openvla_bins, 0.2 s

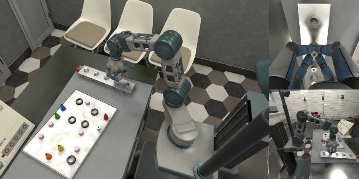R -109 -76 1184, -6 61 79, -93 27 -27, 14, tips 0 -16 157, 16 0 157, 0 17 157, -17 0 157. Base. Camera 993, 5 -60 -79

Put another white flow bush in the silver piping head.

128 130 131 128 128 128 0 128 128 128 128 128 128 128 128 128 128 128 128 128 128 128
